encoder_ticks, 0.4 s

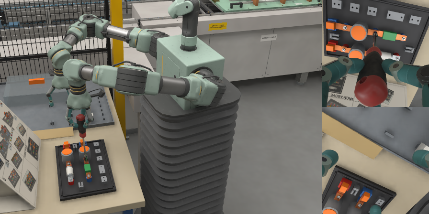R joints 100 49 -103 103 -116 101 31, 496 -274 1029, 0 0 -100, -98 17 0, 104, tips 0 -60 147, 52 30 147, -52 30 147. L joints 115 11 -112 90 -90 88 166, 494 11 1098, 0 0 -100, -51 86 0, 25, tips 0 18 145, 18 -14 146, -17 -12 146. Torso joints 430. Base. Camera 777 1275 2027, -37 -75 -56, -90 43 3
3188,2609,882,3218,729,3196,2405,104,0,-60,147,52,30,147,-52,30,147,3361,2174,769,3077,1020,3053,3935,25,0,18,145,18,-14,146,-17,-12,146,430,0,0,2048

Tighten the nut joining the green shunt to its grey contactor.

3188,2609,882,3218,729,3196,2405,104,0,-60,147,52,30,147,-52,30,147,3356,2173,767,3078,1016,3049,3539,10,1,7,140,-14,-2,125,15,-2,126,430,0,0,2048
